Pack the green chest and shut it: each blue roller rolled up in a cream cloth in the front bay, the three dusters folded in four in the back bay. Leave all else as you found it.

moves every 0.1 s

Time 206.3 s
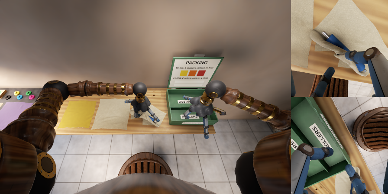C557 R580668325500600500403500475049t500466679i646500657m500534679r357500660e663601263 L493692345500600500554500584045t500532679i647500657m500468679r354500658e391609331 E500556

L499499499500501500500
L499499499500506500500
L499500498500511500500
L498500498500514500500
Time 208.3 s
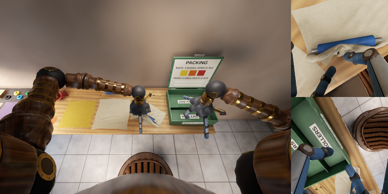C557 R580668325500600500403500475049t500466679i646500657m500534679r357500660e663601263 L491696342500600501600500502036t500528678i644500660m500473678r358500661e392594338 E500556

L498503498500513500500t500501501m500498502r496500497
L499503498500513500500i503500497m500498501r495500496
L499503499500514500500t500502501i503500497r496500496
L499503499500513500500t500500501i504500496
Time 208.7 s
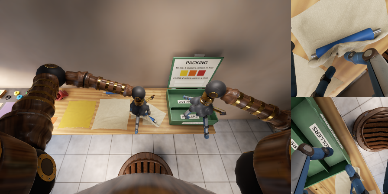C557 R580668325500600500403500475049t500466679i646500657m500534679r357500660e663601263 L491697342499600500598501481039t500529679i643500660m500471679r355500659e393591340 E500556

L499504499500512499500i504500496r499500499
L499506499500513500500t500499500r496500496
L499506499500513500500t500499499i503500497r497500497
L500506499500512500500i505500496m500501500r496500497
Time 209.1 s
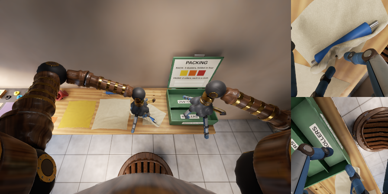C557 R580668325500600500403500475049t500466679i646500657m500534679r357500660e663601263 L491700342500600500593500462038t500528679i642500661m500471679r357500660e395589341 E500556

L499507499500512500500e503501501
L499508499500512500500i504500497r497500497
L499508499500511499500i501500499r499500499
L499507499500507499500
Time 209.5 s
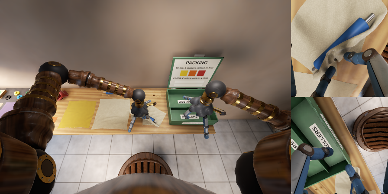C557 R580668325500600500403500475049t500466679i646500657m500534679r357500660e663601263 L491704342500600500585500447037t500528678i646500657m500472679r354500657e396589341 E500556

L499507499
L499508499
L499509499
L499508499
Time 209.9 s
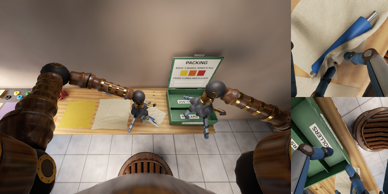C557 R580668325500600500403500475049t500466679i646500657m500534679r357500660e663601263 L491708341500600500584500446037t500528678i644500659m500472679r354500657e397591341 E500556

L499507499
L499506499
L499505499
hold
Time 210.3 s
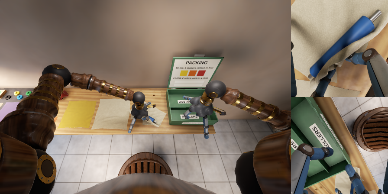C557 R580668325500600500403500475049t500466679i646500657m500534679r357500660e663601263 L491710341500600500584500446037t500528678i644500659m500472679r354500657e397593341 E500556

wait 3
Lm500501500
Lt500497499i499500500m500505498r504500503
Lt500496498i495500504m500507497r507500506
Lt500496498i493500506r508500506
Li495500504m500504498r508500506
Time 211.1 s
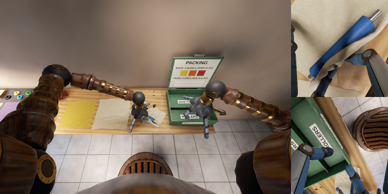C557 R580668325500600500403500475049t500466679i646500657m500534679r357500660e663601263 L491710341500600500584500446028t500525677i637500665m500478676r360500662e397593341 E500556

Li497500502r508500506
Li497500502m500501500r508500505
Li497500502r508500505
Li495500503r508500505
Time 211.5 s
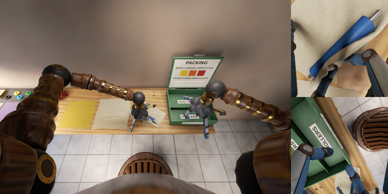C557 R580668325500600500403500475049t500466679i646500657m500534679r357500660e663601263 L491710342500600500584500446025t500524676i633500668m500479676r369500669e397593341 E500556

Lr506500504
Li496500503r506500504
Li496500502r506500503
Li497500502r504500502
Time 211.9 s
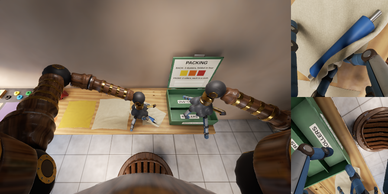C557 R580668325500600500403500475049t500466679i646500657m500534679r357500660e663601263 L491710342500600500584500446025t500524676i628500671m500479676r377500673e397593341 E500556

Li500500499
Li498500501
hold
Li496500502
hold
hold
Li498500501
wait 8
Lt500495498i502500499m500507496r498500499
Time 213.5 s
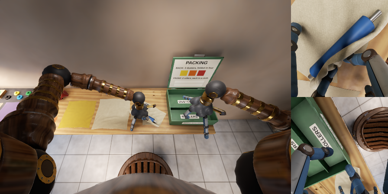C557 R580668325500600500403500475049t500466679i646500657m500534679r357500660e663601263 L491710341500600500584500446025t500524676i621500675m500479676r379500674e397593341 E500556

Lt500488495m500516491
Lt500485493i499500500m500520488r501500501
Li496500502r504500502
Lt500494497i495500502m500508496r505500503
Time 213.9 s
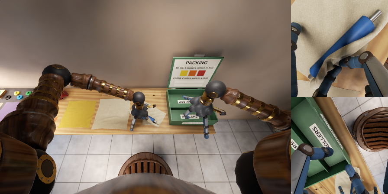C557 R580668325500600500403500475049t500466679i646500657m500534679r357500660e663601263 L491710341500600500584500446000t500512671i621500675m500493668r379500675e397593341 E500556

Lt500494497i496500502r505500502
Lt500493497i497500501m500509496
Lt500489496i498500501m500511496
Lt500488495m500512495
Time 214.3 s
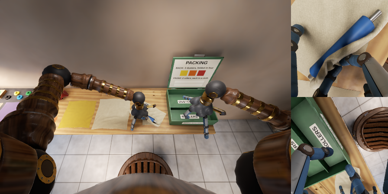C557 R580668325500600500403500475049t500466679i646500657m500534679r357500660e663601263 L491710341500600500584500446000t500513674i616500677m500495669r384500677e397593341 E500556

Lt500486494m500514494
Lt500484492m500516492
Lt500483491
Lm500518489
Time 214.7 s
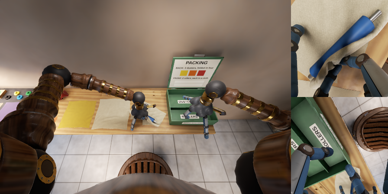C557 R580668325500600500403500475049t500466679i646500657m500534679r357500660e663601263 L491710341500600500584500446000t500512677i616500677m500494673r384500677e397593341 E500556

Lt500482489
Lm500519487
L499499499
L499495498
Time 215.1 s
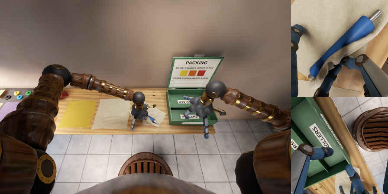C557 R580668325500600500403500475049t500466679i646500657m500534679r357500660e663601263 L491710341500600500584500446000t500512678i616500677m500494674r384500677e397593341 E500556

L499491498m500520486
L498488497
L497487496
L497486496
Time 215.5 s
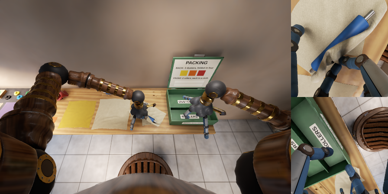C557 R580668325500600500403500475049t500466679i646500657m500534679r357500660e663601263 L490705340500600500584500446000t500512678i616500677m500494674r384500677e396590341 E500556

L497487496
L497490496
L497493494
L497496492500498501500
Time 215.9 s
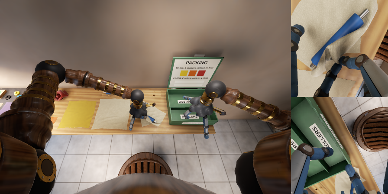C557 R580668325500600500403500475049t500466679i646500657m500534679r357500660e663601263 L489701339500600500585500447000t500512678i616500677m500494674r384500677e394587341 E500556

L496498491500496501500
L496499489500496500500
L495499487500496500500
L495499485500495500500
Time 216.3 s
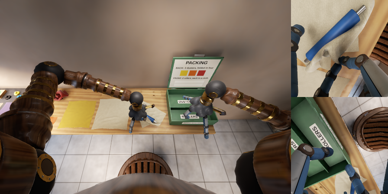C557 R580668325500600500403500475049t500466679i646500657m500534679r357500660e663601263 L488701334500600500588501452000t500512678i616500677m500494674r384500677e393588340 E500556

L496499484500495500500
L496499485500496500500
L497499485500496500500e495508495
L499500485500495500500
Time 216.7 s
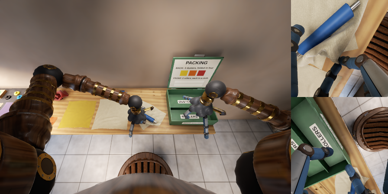C557 R580668325500600500403500475049t500466679i646500657m500534679r357500660e663601263 L486701328500600500591500459000t500512678i616500677m500494674r384500677e391591338 E500556

L501500487500495500500
L502499488500495500500
L503499489500495500500
L506500489500495500500
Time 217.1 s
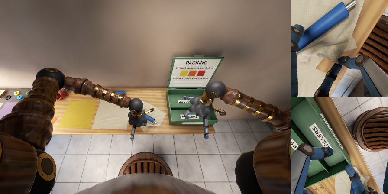C557 R580668325500600500403500475049t500466679i646500657m500534679r357500660e663601263 L488701323500600500594500466000t500512678i616500677m500494674r384500677e391595337 E500556

L507500489500495500500
L507500489500495500500
L508500490500495500500
L509500490500495500500
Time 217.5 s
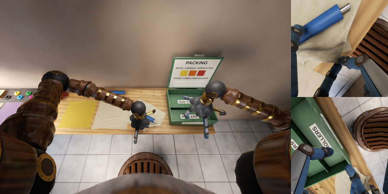C557 R580668325500600500403500475049t500466679i646500657m500534679r357500660e663601263 L492701319499600500596501474000t500512678i616500677m500494674r384500677e394599337 E500556

L509500491500495500500
L508500493500495499500
L507500494500495499500
L506500494500495500500
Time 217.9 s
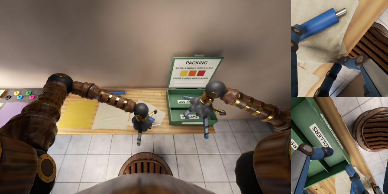C557 R580668325500600500403500475049t500466679i646500657m500534679r357500660e663601263 L495701316500600500598500481000t500512678i616500677m500494674r384500677e397603337 E500556

L504500495500495500500
L502500497
hold
hold
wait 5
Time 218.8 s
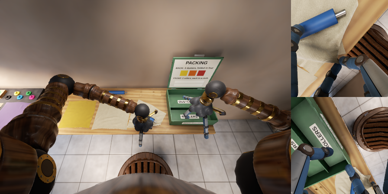C557 R580668325500600500403500475049t500466679i646500657m500534679r357500660e663601263 L496701315500600500599500485000t500512678i616500677m500494674r384500677e398604337 E500556

hold
hold
hold
hold
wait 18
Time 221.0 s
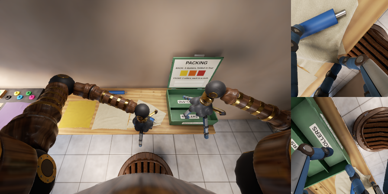C557 R580668325500600500403500475049t500466679i646500657m500534679r357500660e663601263 L496701315500600500599500485000t500512678i616500677m500494674r384500677e398604337 E500556

L493500498
L486500496
L482500496
L481501496
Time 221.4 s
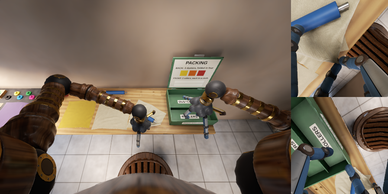C557 R580668325500600500403500475049t500466679i646500657m500534679r357500660e663601263 L492702314500600500599500485000t500512678i616500677m500494674r384500677e394603335 E500556

L483501496
L487500497t500483489m500519487
Lt500485490m500517488
L498499499m500517489
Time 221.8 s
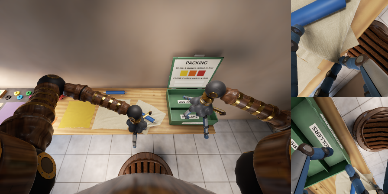C557 R580668325500600500403500475049t500466679i646500657m500534679r357500660e663601263 L487702313500600500599500485000t500512678i616500677m500494674r384500677e389602334 E500556

L499500499t500489493i507500496m500511493r492500497
Lt500498498i517500491m500499500r483500491
Lt500505501i523500486m500490504r478500487
Lt500505501i520500487m501488505
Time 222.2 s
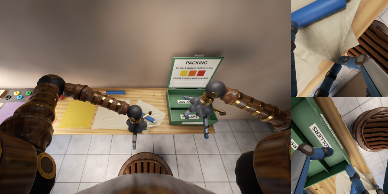C557 R580668325500600500403500475049t500466679i646500657m500534679r357500660e663601263 L487702313500600500599500485002t500513677i631500669m500492675r369500669e389602334 E500556

Lt500506502i515500489m501489505r485500489
L499499499t500504501i509500493m500493502r491500492
Lt500503500
hold
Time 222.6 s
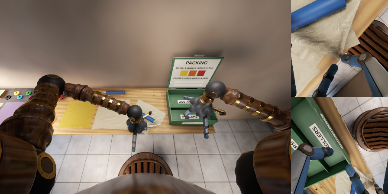C557 R580668325500600500403500475049t500466679i646500657m500534679r357500660e663601263 L487702313500600500599500485019t500519679i646500658m500481679r355500659e389601334 E500556

Lm500499500
Lt500502500m500498500
Lt500503500m500497500
hold
hold
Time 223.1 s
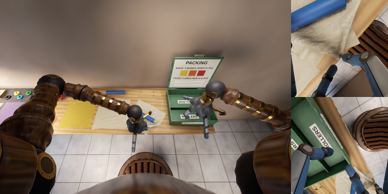C557 R580668325500600500403500475049t500466679i646500657m500534679r357500660e663601263 L487702313500600500599500485026t500523679i646500658m500478679r354500657e389601334 E500556

Lt500502500m500497500
Lt500502500
Lt500502500
hold
Lt500503500m500497500
hold
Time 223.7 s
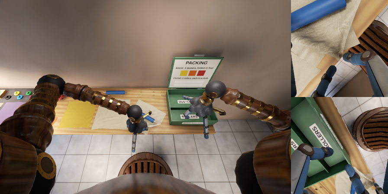C557 R580668325500600500403500475049t500466679i646500657m500534679r357500660e663601263 L487702313500600500599500485031t500525679i646500658m500475679r354500657e389601334 E500556

hold
hold
hold
hold
L498494499t500501500m500499500
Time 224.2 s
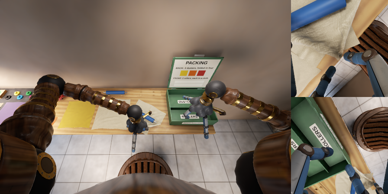C557 R580668325500600500403500475049t500466679i646500657m500534679r357500660e663601263 L487702313500600500599500485036t500528679i646500658m500473679r354500657e389601334 E500556

L498488499m500498500e496496500
L497484500t500501500
L495483500t500502500
L494482500
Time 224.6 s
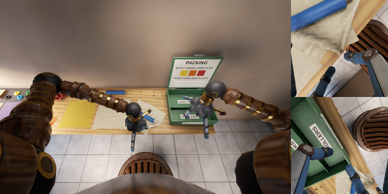C557 R580668325500600500403500475049t500466679i646500657m500534679r357500660e663601263 L485695314500600500599500485039t500529679i646500658m500471679r354500657e387598334 E500556

L493483500500499500500m500499500
L490485502500495500500
L485487503500491500500t500501500m500498500
L479487504500489500500m500499500
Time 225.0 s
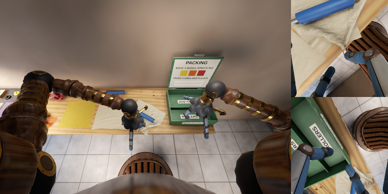C557 R580668325500600500403500475049t500466679i646500657m500534679r357500660e663601263 L480688315500600500600500494042t500530679i646500658m500470679r354500657e381594332 E500556

L473487506500489500500t500501500m500498500
L466487509500489500500t500501500m500499500
L462487510500489501500t500501500m500499500e461484474
L458487511500489501500t500501500m500499500
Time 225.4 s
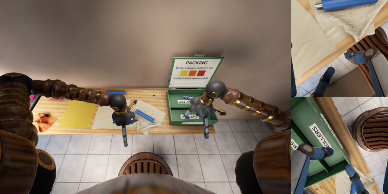C557 R580668325500600500403500475049t500466679i646500657m500534679r357500660e663601263 L466682319500600500599500511044t500532679i646500658m500468679r354500657e367588323 E500556

L456488512500490500500t500501500m500499500
L455489512500490500500t500501500m500499500
L455489512500489500500t500502500m500499500
L456490512500489501500t500501500m500499500
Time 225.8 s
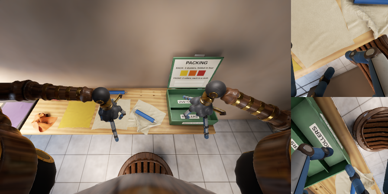C557 R580668325500600500403500475049t500466679i646500657m500534679r357500660e664601263 L446678325501600500596500527046t500533679i646500658m500467679r354500657e350578307 E500556

L457491512500489501500t500501500m500498500
L460492511500489500500t500501500
L464493510500489500500e481489468
L469495508500490501500t500501500
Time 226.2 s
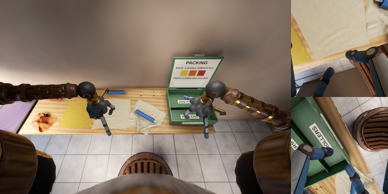C557 R580668326500600500403500475049t500466679i646500657m500534679r357500660e664601264 L429674330500600500590500543049t500534679i646500658m500466679r354500657e340570292 E500556

L476496506500490501500
L487497504501494500500
L496499501501498500500
hold
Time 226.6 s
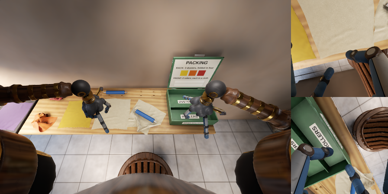C557 R580668326500600500403500475049t500466679i646500657m500534679r357500660e664601264 L424674332500600500587500549050t500535679i646500658m500466679r354500657e337568286 E500556

hold
hold
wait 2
L501500498
hold
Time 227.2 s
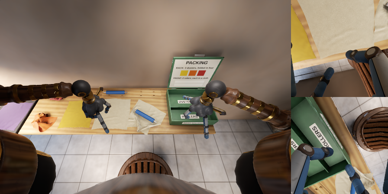C557 R580668326500600500403500475049t500466679i646500657m500534679r357500660e664601264 L425674332500600500587500549050t500535679i646500658m500466679r354500657e337569286 E500556

hold
hold
Rt500496502i498500501m500504501r497500497
Rt500478506i490500508m500522505r506500504
Rt500455506i478500515m500548505r516500511
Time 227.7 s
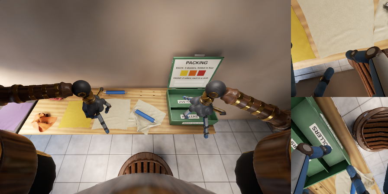C557 R580668326500600500403500475074t500452683i641500662m500546682r362500665e664601264 L425674332500600500587500549050t500535679i646500658m500466679r354500657e337569286 E500556

Rt500438500i470500518m500559501r526500515
Rt500449495i473500514m500554495
Rt500469494m500534494
Rr507500502
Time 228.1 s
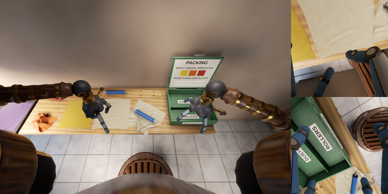C557 R580668326500600500403500475194t500393680i611500678m500607680r386500678e664601264 L425674332500600500587500549050t500535679i646500658m500466679r354500657e337569286 E500556

Rt500495498
Rr504500501
hold
R498500499t500503500i497500500m500498499r503500500
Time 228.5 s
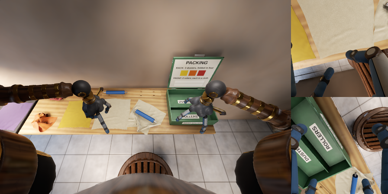C557 R580668326500600500403500475195t500390678i610500679m500609679r391500679e664601264 L425674332500600500587500549050t500535679i646500658m500466679r354500657e337569286 E500556

R494500500
R491500501t500505500i495500500m500496499r505500500
R490500502t500502501i496500501m500497501r503500501
R489500502t500507502i489500503m500489503r511500503
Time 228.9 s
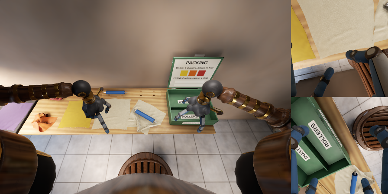C557 R576668327500600500403500475191t500395679i604500679m500605679r395500680e662602267 L425674332500600500587500549050t500535679i646500658m500466679r354500657e337569286 E500556

R488500501t500503500i497500500m500496500r503500500
R487501501500501500500i498500499r502500499
R486501502t500500499i500500498m500500498r499500498
R485501503t500502499i498500499m500497499r502500499
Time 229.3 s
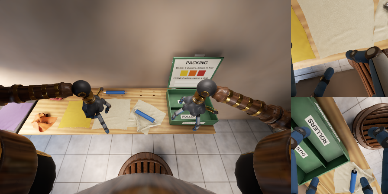C557 R570669328500600500403500476182t500399679i600500679m500600679r400500679e659604274 L425674332500600500587500549050t500535679i646500658m500466679r354500657e337569286 E500556

R484502503t500504500i497500500r503500500
R484502503t500505500i495500500m500495500r504500500
R483502503t500504500r504500500
R482502503t500503500i495500500m500495500r504500500
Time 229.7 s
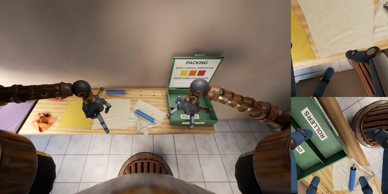C557 R563670330500600499403500476171t500404679i595500679m500595679r404500679e655607281 L425674332500600500587500549050t500535679i646500658m500466679r354500657e337569286 E500556

R482502503t500502500i496500500m500496500r504500500
R481502503t500503500i495500500m500495500r504500500
R481503503t500503500i496500500m500496500r504500500
R481503503501501500500t500503500i495500500m500495500r504500500
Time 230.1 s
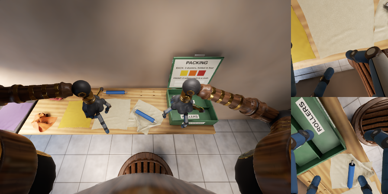C557 R554671331501600499403500476162t500408679i590500679m500589679r409500679e650610289 L425674332500600500587500549050t500535679i646500658m500466679r354500657e338569286 E500556

R481503503t500503500i496500500m500496500r504500500
R481503503t500508500i495500500m500495500r504500500
R481503503t500504500i496500500m500496500r504500500
R481503504t500507500i495500500m500495500r504500500
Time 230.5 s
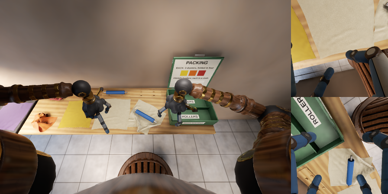C557 R546673333501600500403501477151t500414679i584500679m500584679r413500679e644613297 L425674332500600500587500549050t500535679i646500658m500466679r354500657e338569286 E500556

R481504504t500502500i496500500m500496500r504500500
R481504503t500507500i495500500m500495500r504500500
R481504503t500502500i495500500m500496500r505500500
R481504503500501501500t500506500i495500500m500495500r505500500
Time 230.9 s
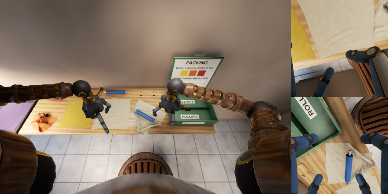C557 R537675335501600500403501477140t500419679i579500679m500579679r418500679e637616304 L425674332500600500587500549050t500535679i646500658m500466679r354500657e338569286 E500556

R482504503t500501500i495500500m500496500r505500500
R483504504t500507500i495500500m500495500r505500500
R483504503t500502500i496500500m500495500r505500500
R483504503t500507500i495500500m500495500r505500500e483508510
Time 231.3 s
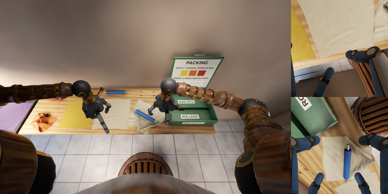C557 R529677337500600499403500478130t500424679i574500679m500574679r424500679e630618309 L425674332500600500587500549050t500535679i646500658m500466679r354500657e338569286 E500556

R484504503t500503500i496500500m500495500r505500500
R485505502t500504500i495500500m500495500r505500500
R485506503t500504500i496500500m500496500r505500500
R484507503t500505500i495500500m500495500r505500500
